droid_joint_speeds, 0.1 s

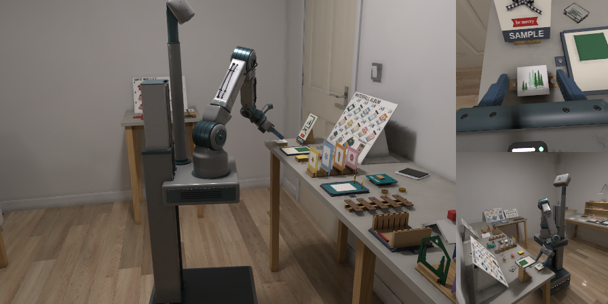R joints -49 36 21 112 87 -49 133, 419 454 56, 74 11 -67, 14 -99 0, 77. Torso joints 454. Base. Camera 90 -1500 564, 3 96 -29, 100 -4 -3

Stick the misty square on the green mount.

[0.02, 0.22, -0.08, -0.12, -0.19, 0.05, 0.11, 0.30, 0.000, 0.000, 0.000, 0.00]
